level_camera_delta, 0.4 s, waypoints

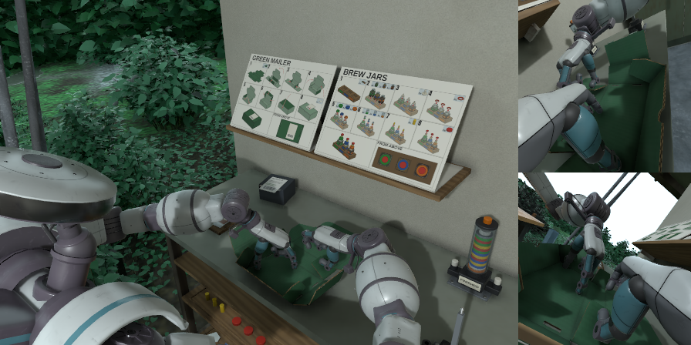R 125 871 1057, -33 87 37, -58 -50 65, 27, tips 24 25 134, 25 91 136, 8 54 93. L -4 897 1048, 0 100 1, -100 0 7, 67, tips 21 2 154, 21 -118 155, 8 -54 91. Camera 918, -3 46 89, 100 7 0

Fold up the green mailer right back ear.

R498509505496500497499t500501499i500500500m500501501 L498518501500500504501t500500500i500500500m500500499
